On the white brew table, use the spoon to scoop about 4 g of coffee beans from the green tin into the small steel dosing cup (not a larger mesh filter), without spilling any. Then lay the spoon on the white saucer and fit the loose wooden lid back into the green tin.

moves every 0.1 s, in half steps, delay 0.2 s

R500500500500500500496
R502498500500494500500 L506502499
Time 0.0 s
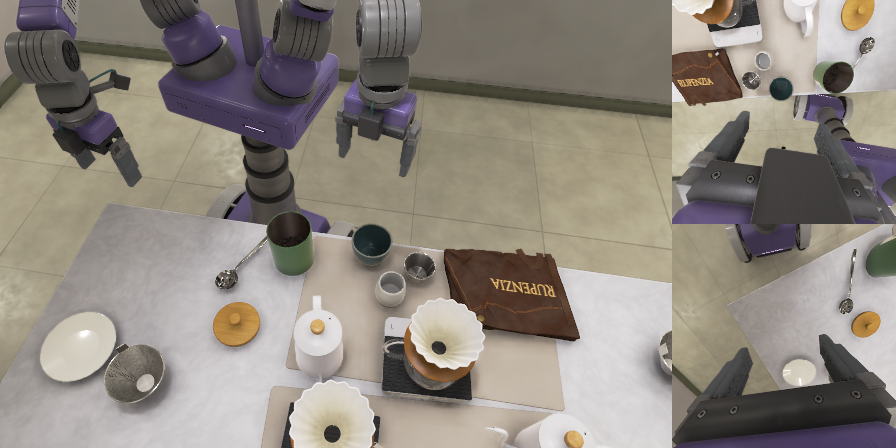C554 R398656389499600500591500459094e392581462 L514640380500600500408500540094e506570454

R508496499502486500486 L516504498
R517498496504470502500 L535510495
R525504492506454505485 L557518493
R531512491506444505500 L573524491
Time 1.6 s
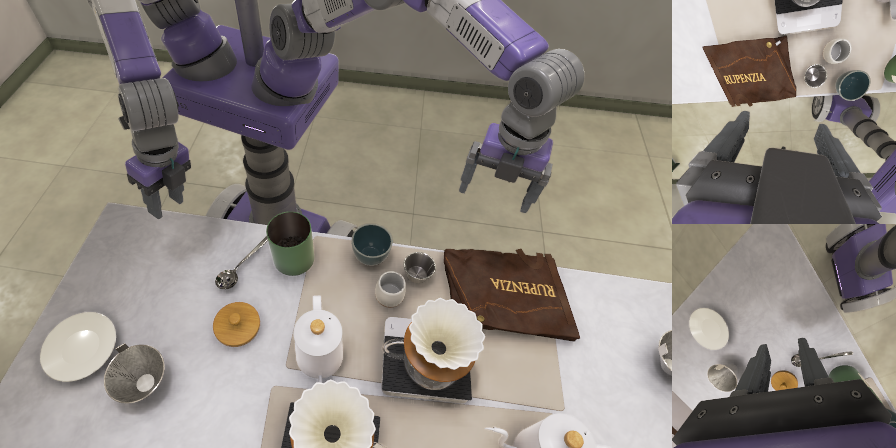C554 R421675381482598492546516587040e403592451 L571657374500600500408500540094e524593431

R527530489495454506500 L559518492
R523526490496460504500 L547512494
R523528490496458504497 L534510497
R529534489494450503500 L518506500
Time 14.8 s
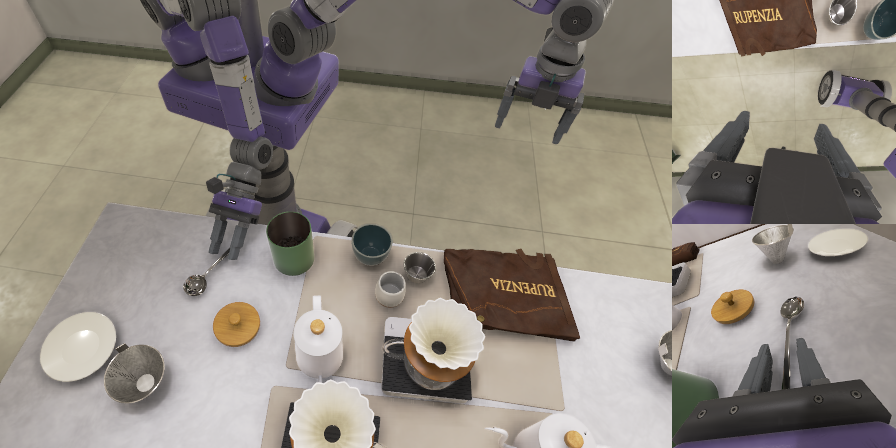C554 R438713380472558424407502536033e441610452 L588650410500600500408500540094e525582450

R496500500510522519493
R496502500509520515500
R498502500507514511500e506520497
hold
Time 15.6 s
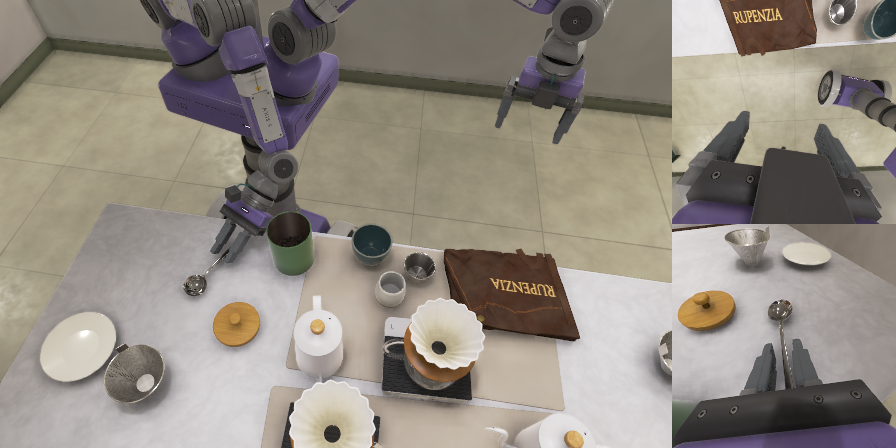C554 R437713379447556437417483554026e447617452 L588650410500600500408500540094e525582450

R498502498
R496504500
R496504500
R500504500500500500495
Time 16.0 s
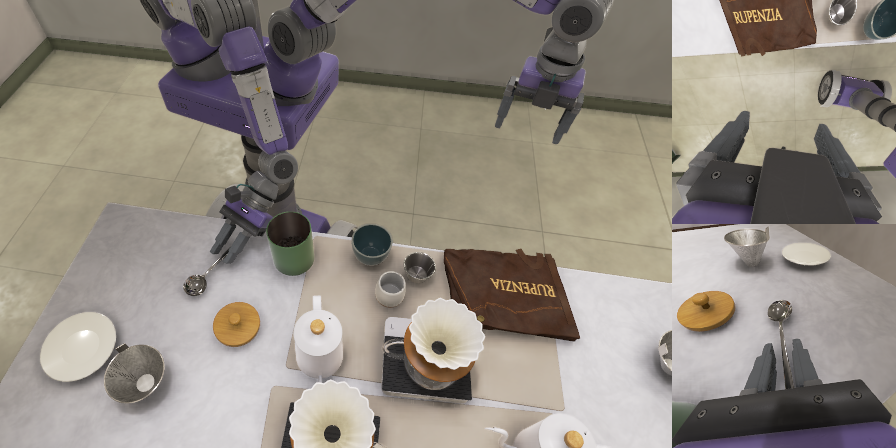C554 R437713379447556437417483554021e447618452 L588650410500600500408500540094e525582450

hold
R500502500
R500502500500500500495
hold
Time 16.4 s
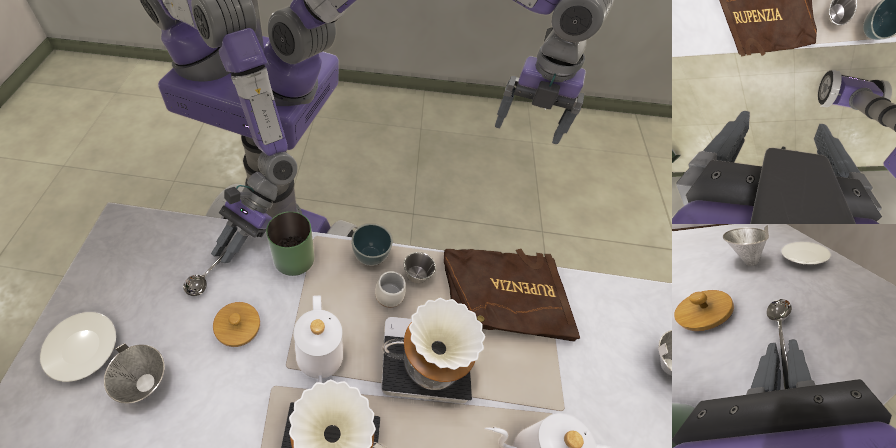C554 R437714379447556437418483554016e447618452 L588650410500600500408500540094e525582450

R500500500500500500497
hold
R500500500500500500497
hold
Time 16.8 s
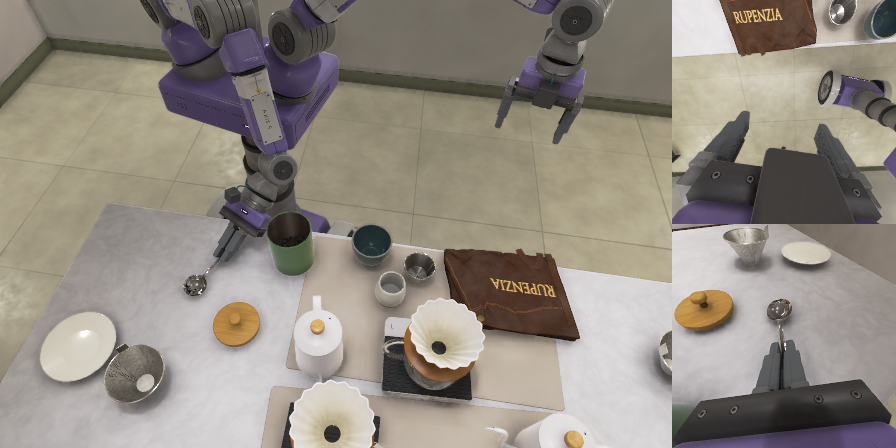C554 R437714379447556437417483554008e447618452 L588650410500600500408500540094e525582450

hold
R502486500502500498500
R506466501
R510438503502502496500
R518416506505504494500
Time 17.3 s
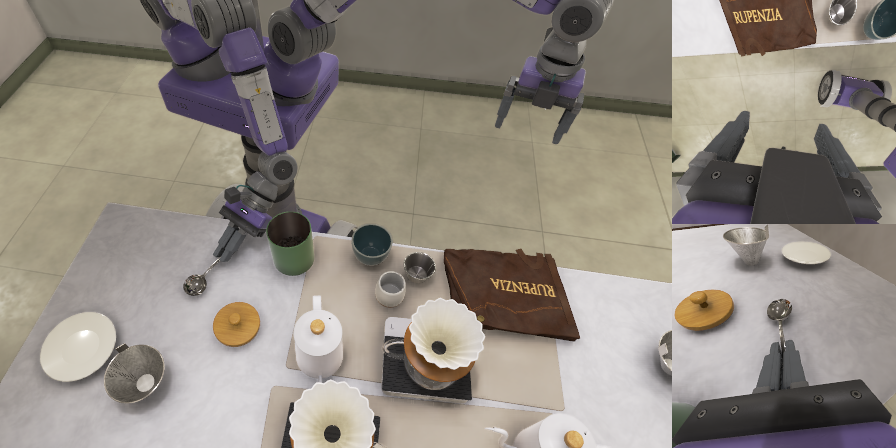C554 R437713379447557437417483554007e446617452 L588650410500600500408500540094e525582450

R529408509509506489500
R541412510513506485500
R559424516518508478500
R574434521523512470500
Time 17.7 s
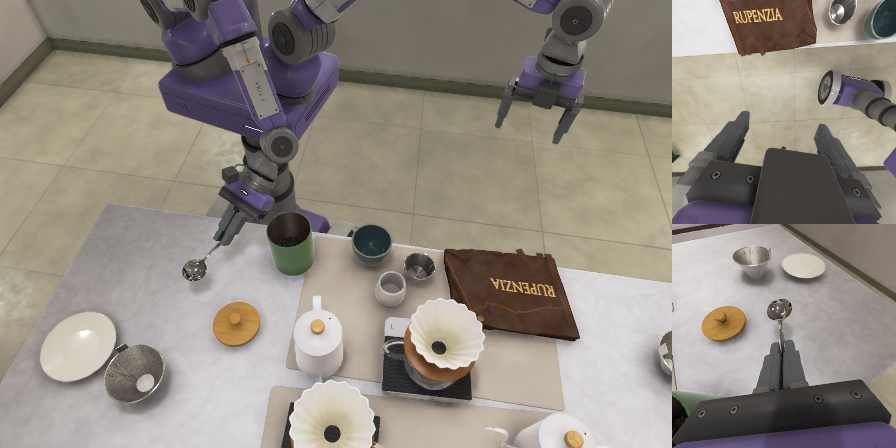C554 R441697380449562441418485555007e441604455 L588650410500600500408500540094e525582450

R584438522525514468500
R586440522525512466500
R586440522523512466500
R586440522521512466500
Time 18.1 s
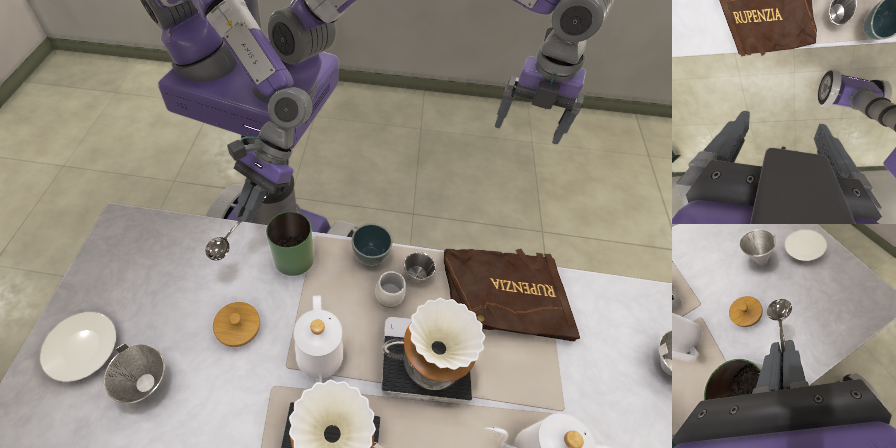C554 R458680385460582458421493560007e433596456 L588650410500600500408500540094e525582450

R590448525522514464500
R588458523522514464500
R571476517517510469500
R549490511510506479500
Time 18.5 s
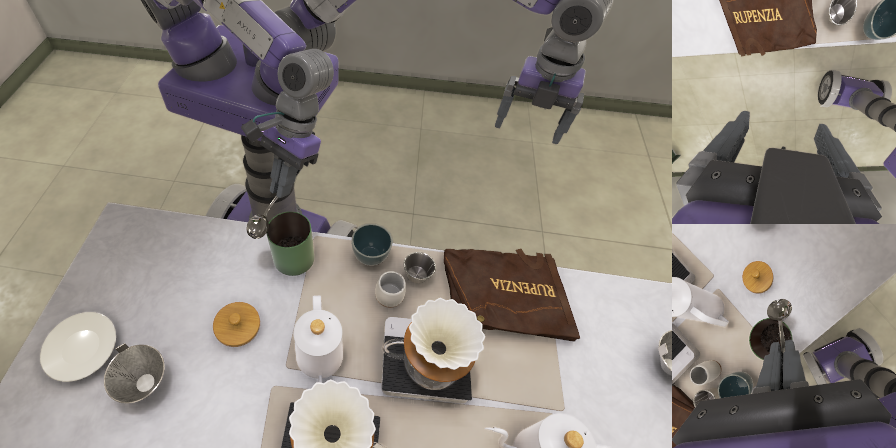C554 R477668390481595475426503568007e434599454 L588650410500600500408500540094e525582450

R524498506
R508500503500502496500
hold
R500500498500500500500
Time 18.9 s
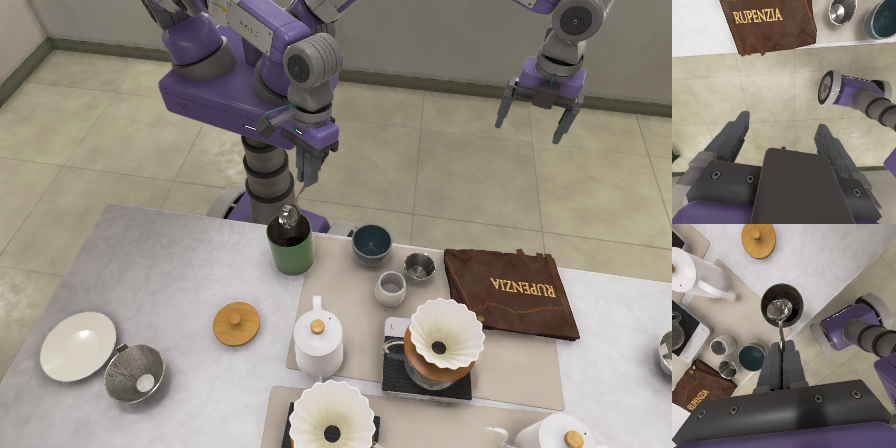C554 R485666392492598483430507571007e435602453 L588650410500600500408500540094e525582450

hold
R500500500
hold
R496504498504498496500
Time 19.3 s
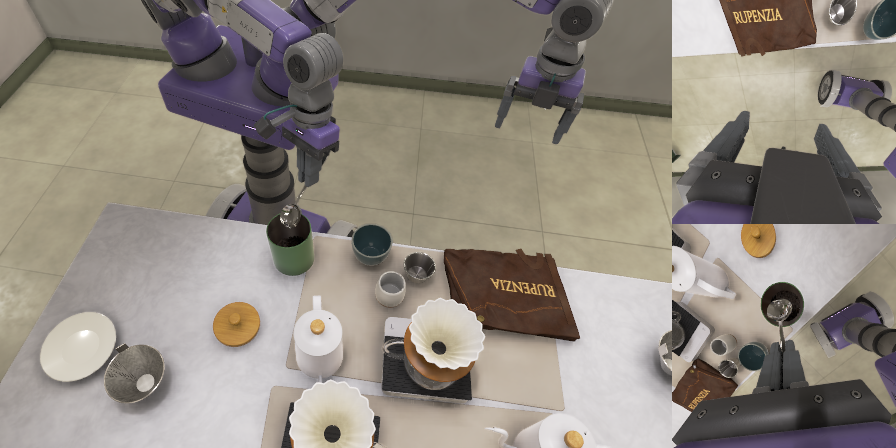C554 R486666392493598483430507571007e435602453 L588650410500600500408500540094e525582450

R495510493509496493500
R491518487515502485500
R490524483520508478500
R486528481523510474500
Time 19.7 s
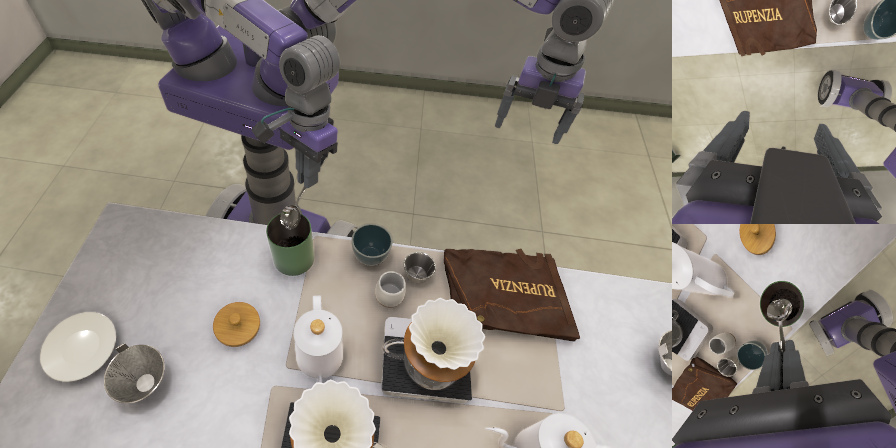C554 R485667391496599487429507570007e433604450 L588650410500600500408500540094e525582450

R486532483523508474500
R483540484523508474500
R483546484521506474500
R485552485518504478500
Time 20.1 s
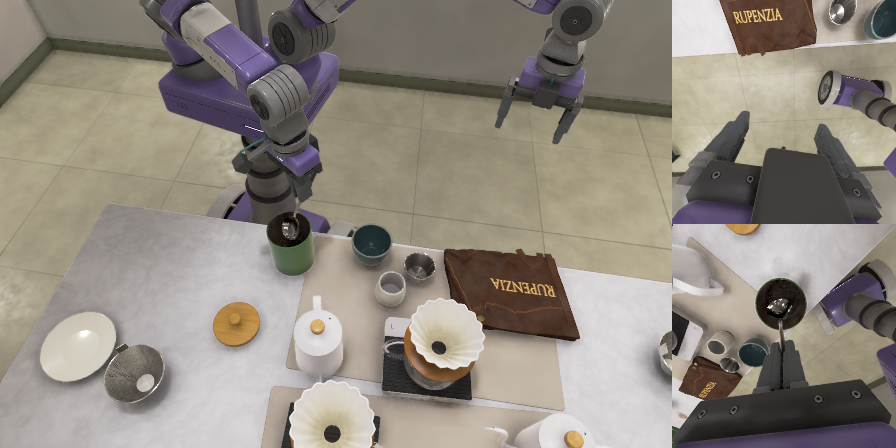C554 R482674388515599503435507576007e425612443 L588650410500600500408500540094e525582450

R487554489514500481500
R493546493509500489500
R496534496
R500526498495500506500
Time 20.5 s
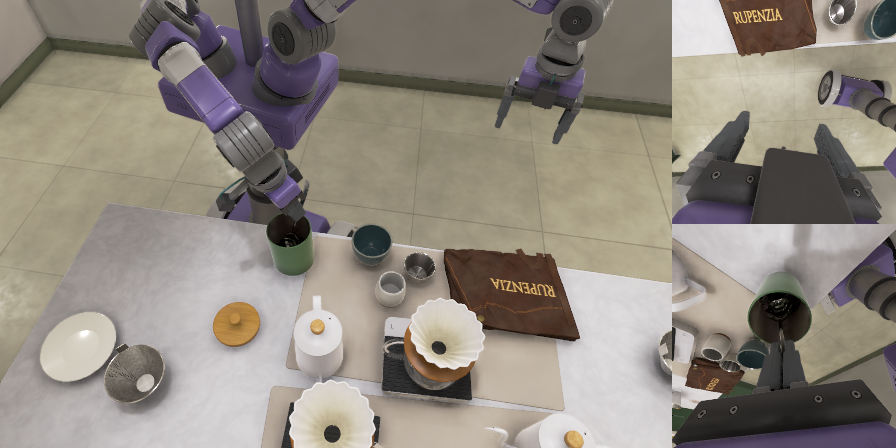C554 R479685385530594515438507578007e420622438 L588650410500600500408500540094e525582450

R498524498489500511500
R496514498484500519500
R496506498482500522500
R498492500484500519500
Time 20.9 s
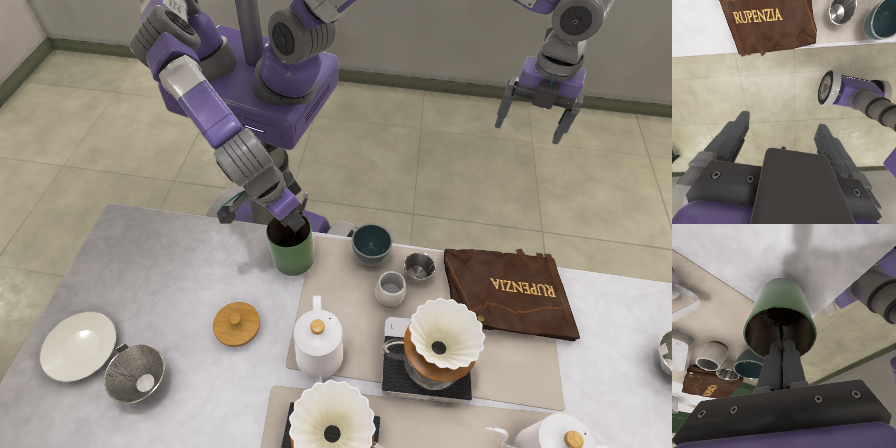C554 R479690384527595512438507578007e421622438 L588650410500600500408500540094e525582450

R502482502491500513500
R504472504491498511500
R505472507491494513500
R509472513486488517500
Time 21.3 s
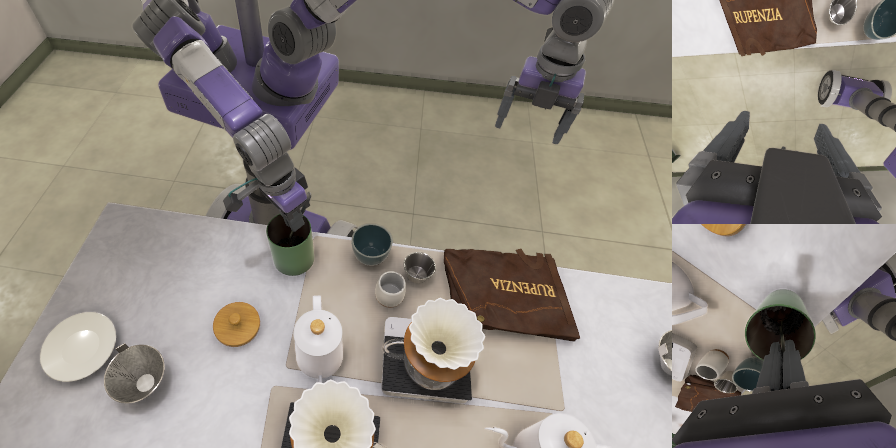C554 R479688384513599502437507577007e425615442 L588650410500600500408500540094e525582450

R512478517482484520500
R510484517480480520500
R508490519480478518500
R504492518480478518500
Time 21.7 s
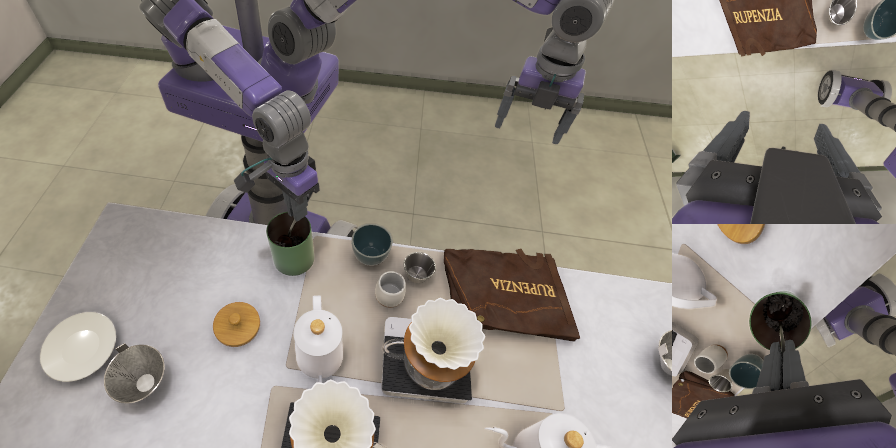C554 R480683387503600493430507571007e429610445 L588650410500600500408500540094e525582450

R502492518480478518500
R500496518478478516500
R500498518479478514500
R496500516479478514500
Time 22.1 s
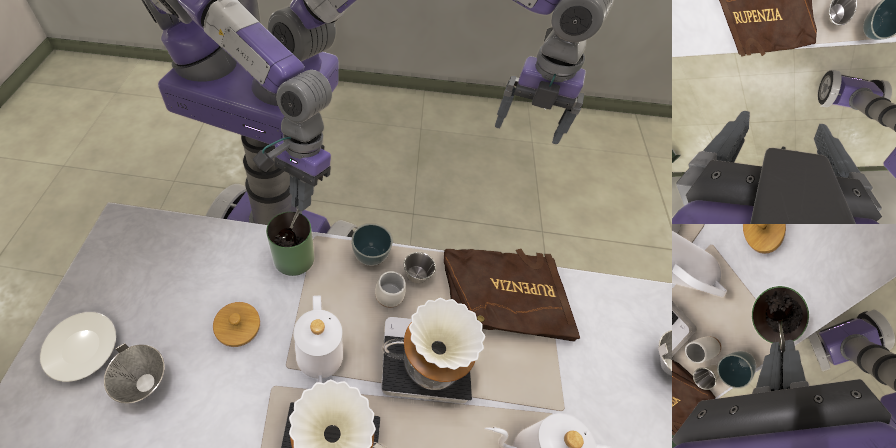C554 R481681391491596475417506556007e433600453 L588650410500600500408500540094e525582450

R496500516477478514500
R494502516477478514500
R492502515475478512500
R491502513475478510500
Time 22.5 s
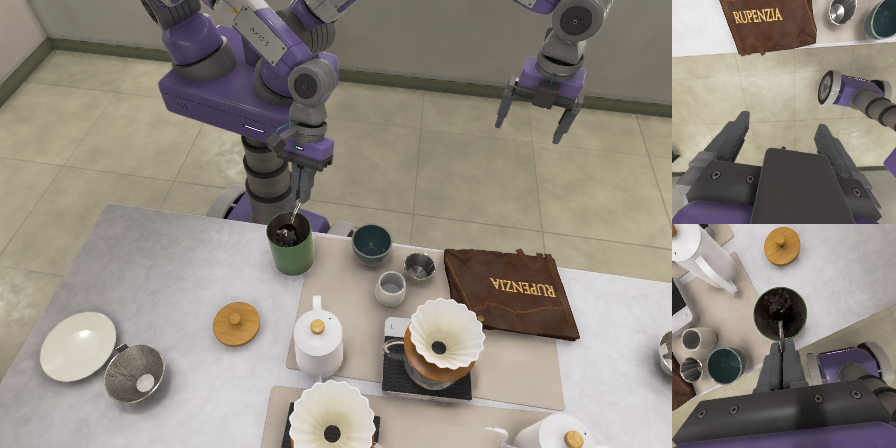C554 R481681394487591460410506542007e435595458 L588650410500600500408500540094e525582450

R489502511475478510500
R489504511473478509500
R489504511473478507500
R487502511473478505500e526486543
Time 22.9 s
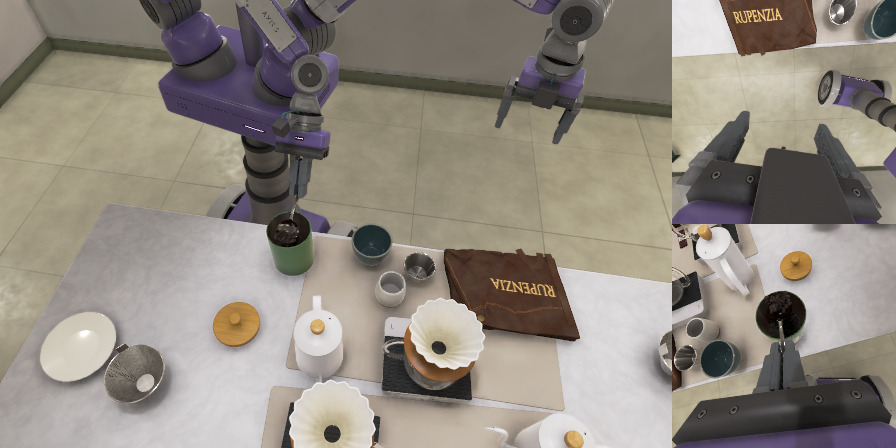C554 R479682397489580442403505526007e439589467 L588650410500600500408500540094e525582450

R483502508474478503500
R483502508474478503500
R485502507474478501500
R489502505476480500500
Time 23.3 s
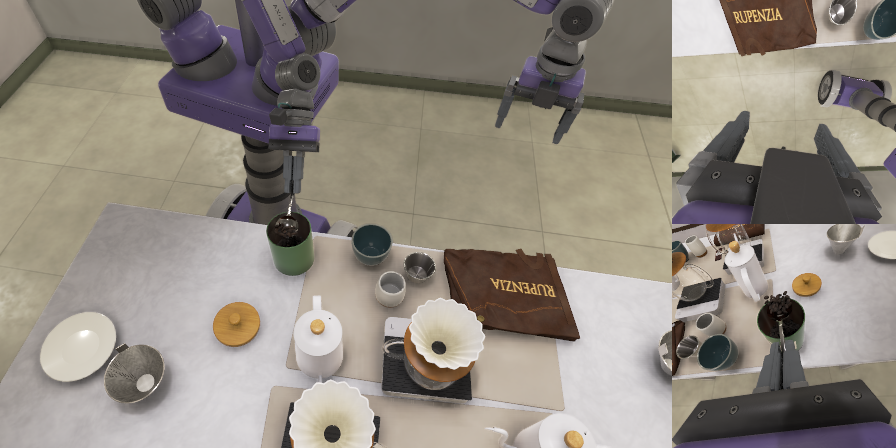C554 R476683400498565424400504506007e445585478 L588650410500600500408500540094e525582450

R492502503482484500500
hold
R500500500496498500500
hold
